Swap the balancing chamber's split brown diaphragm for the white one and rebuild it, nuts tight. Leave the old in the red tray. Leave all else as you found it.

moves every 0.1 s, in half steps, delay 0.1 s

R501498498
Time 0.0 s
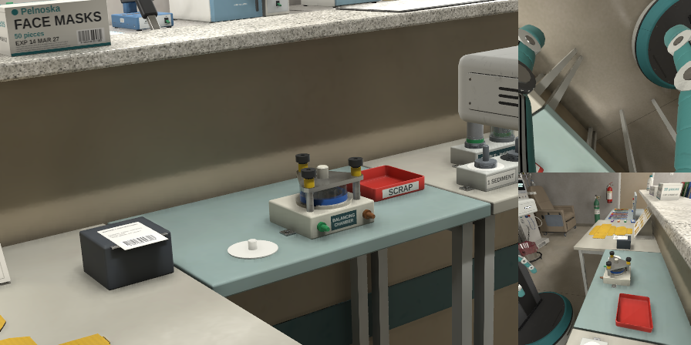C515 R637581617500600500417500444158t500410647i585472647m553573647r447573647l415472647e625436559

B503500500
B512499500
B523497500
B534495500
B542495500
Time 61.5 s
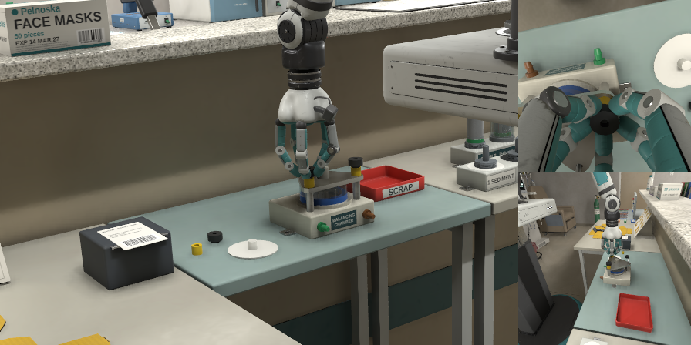C515 R517600626500600500411500545022t500482646i519495647m510515647r488515646l482494646e552448589

R504498499500396500500r510493494
R504498499500396500500
R503498499500396500500
R503498499500396500500
R503498499500396500500
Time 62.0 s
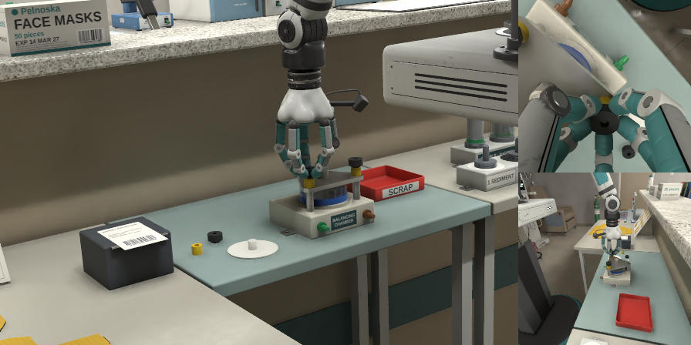C515 R517600626500600499412500453022t500481646i519495647m510515647r488515646l482494646e552449589

R503498499500396500500
R503498499502396501500r510493494l510501495
R503498499502394501500
R504498499500394500500
R504498499500396500500
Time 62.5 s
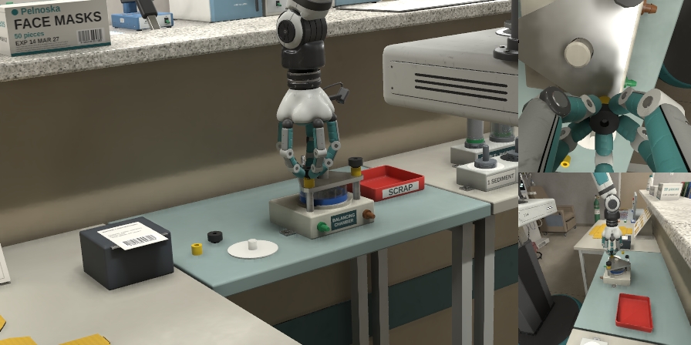C515 R517600626501600500488500401022t500481646i519495647m511515647r488515646l482494646e552448589

R503498499499404502500
R503498499499438502500
Rr511494494
R503498499500496500500
hold
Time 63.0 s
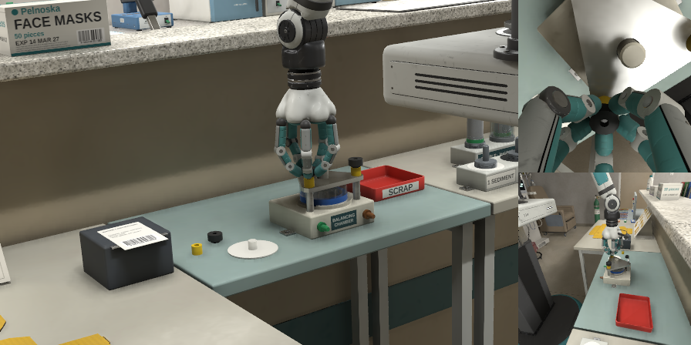C515 R518600626500600500552500414022t500481646i519495647m511515647r488515646l482494646e552448589

hold
R504498499500502500500t500507497i490503495m495491495r507495496l507501497
R504496499500504500500t500502499i496501499m498497499r503498499l503500499
R503496499500514500500t500499500i501500500m500501500r500501500l500499500
R502496501499528502500m500501500r500501500l499500500
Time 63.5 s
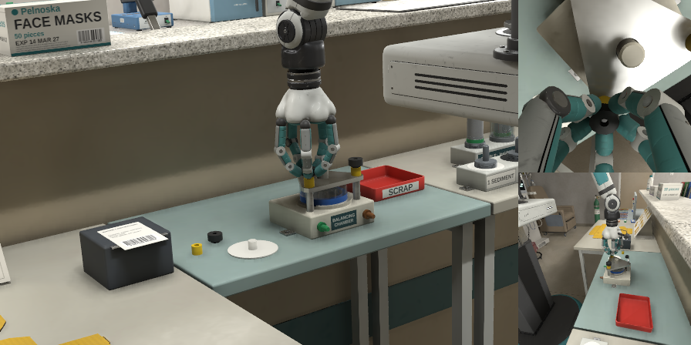C515 R518599626501600500551500414022t500481647i519494647m511515647r488515646l481494646e552448589

R502496501499560502500t500500499i501500499m500501499
R502498501500590500500t500499499m500501499r499501499l499499499
R503498499500604500500t500497500i503499500m501502500r498502500l498498499
R503498499500606500500t500497500m501503500
R503498499500606500500m501502500
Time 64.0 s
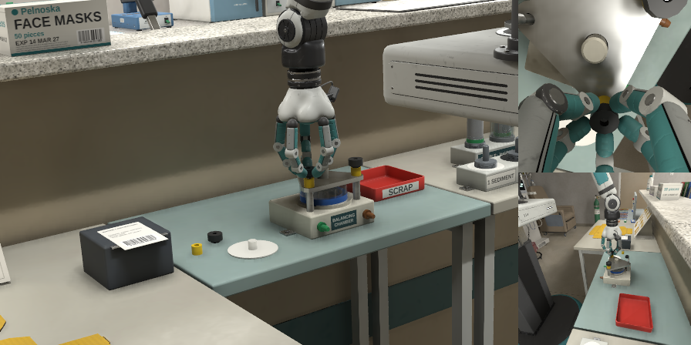C515 R518599626500600500492500400027t500478646i521494646m512517647r487517646l480493646e552448589

R502498501500606500500m502502500
R502498501500606500500r499501500l499500501
R502498501500606500500m501501500
R503498499500608500500
R503498499500608500500
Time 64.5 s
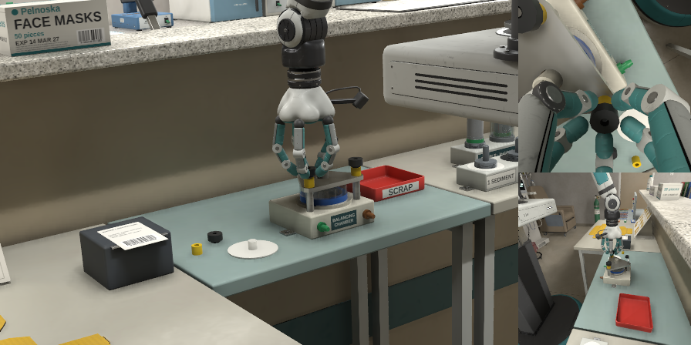C515 R517599626500600500413500451032t500476646i523493647m514519647r486519646l477492646e552448589

R504498499500606500500
R504498499500606500500
R503498499500606500500
R502498501500606500500
R502498501500606500500
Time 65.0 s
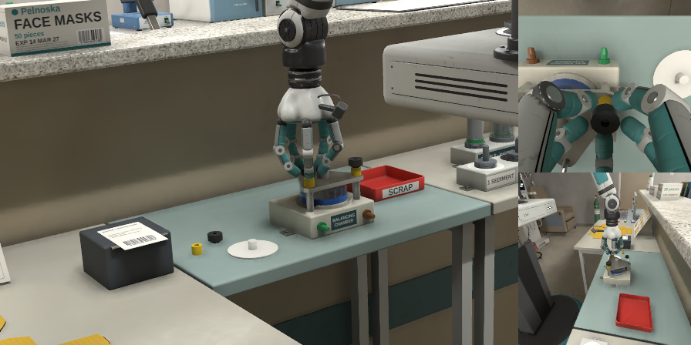C515 R518599626500600500411500545032t500476646i523493647m514520647r486519646l477492647e553448589

R503498499500608500500
R503498499500608500500
R503498499500606500500
R502498501500606500500
R502498501502606501500
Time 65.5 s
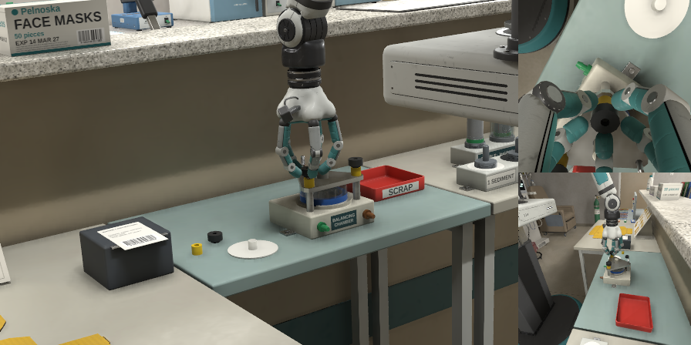C515 R518599626500600500488500599032t500476646i523493647m514520647r486519646l477492647e552448589

R503498499502606501500
R503498499500606500500
R503498499499608502500
R504500501500608500500
R504498499500604500500
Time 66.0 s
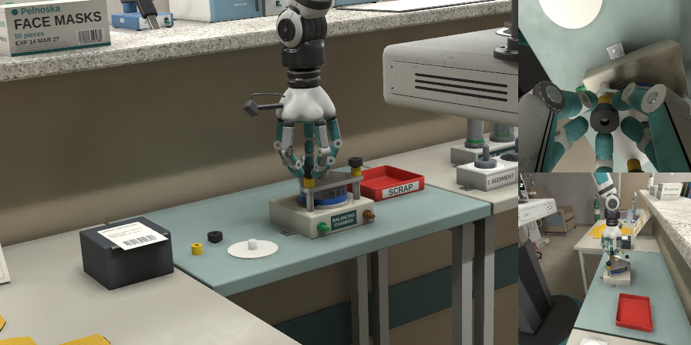C515 R517599626500600500576500565032t500476646i523493647m514520647r486519646l477492647e552448589

R503498499500570500500
R503498499502530501500
hold
hold
R502498501500498500500i498500500m499499500l501501500
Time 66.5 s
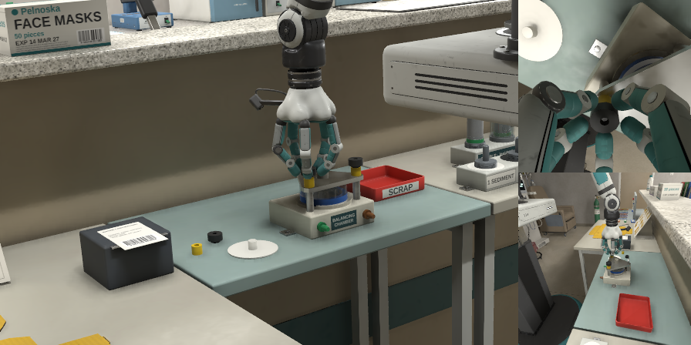C515 R518599626500600500598500518032t500476646i523493647m514520647r486519646l477492647e552448588

R502498501500496500500t500504501i495501500m497496500r502497501l504502500
R503498499500490500500i494502500l505502500
R503498499500478500500t500505500i494502499m497496500r503497500l505502500
R503498499500446500500t500506500m497496500r504495500l505502500
R503498499500414500500t500501499i499500499m500499499l501500499
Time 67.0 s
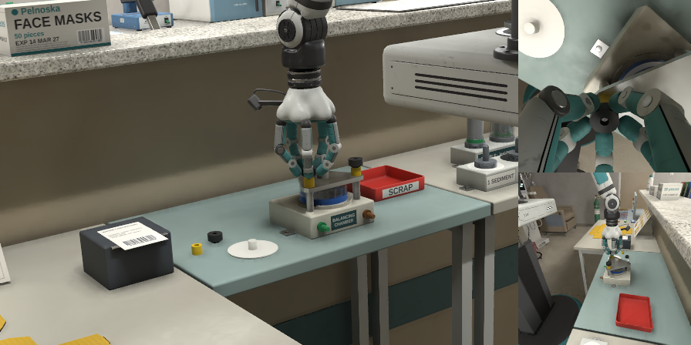C515 R518599626500600501596500527026t500480647i519494648m512517647r487517647l480493647e552448588

R504498499500400500500t500502499i496500499m498497499r501498499l503501499
R504498499498396499500t500505497i491502496m495493496r504495496l508503496
R503498499498396499500t500509496i486503493m492490494r506492494l512505494
R503498499499396502500t500510495i484504492m492489493r508490493l513505493
R503496499499396502500i485503492m492489493l513505493
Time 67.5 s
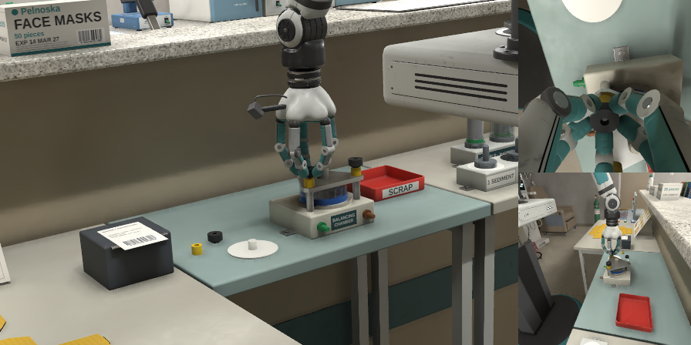C515 R518599626500600500541500591022t500481647i519495647m511516647r489515647l481493647e552448588

R503496499500396500500
R503496499500396500500
R503496499500396500500
R503494499500396500500
R503494499500396500500
